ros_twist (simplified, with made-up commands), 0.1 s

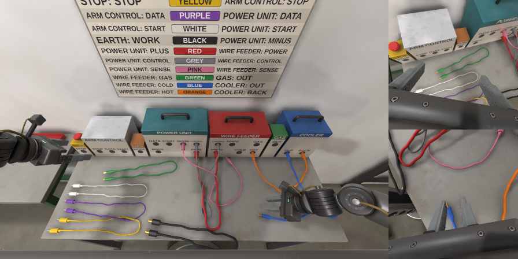R 317 -306 91, 19 47 -86, 93 -37 0, 26. L 440 415 315, 50 -28 -82, -48 -88 0, 110. Base. Head 0 51. Camera 126 0 820, 62 0 -78, 0 -100 0

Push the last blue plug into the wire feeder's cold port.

right_twist: {linear: {x: -0.068, y: -0.056, z: -0.061}, angular: {x: 0.01, y: 0.00, z: 0.40}}
right_gripper: {position: 0.026}
left_twist: {linear: {x: 0.000, y: 0.000, z: 0.000}, angular: {x: 0.00, y: 0.00, z: 0.00}}
left_gripper: {position: 0.110}
cmd_vel: {linear: {x: 0.000, y: 0.000}, angular: {z: 0.00}}
head: {pan: 0.00, tilt: 0.00}
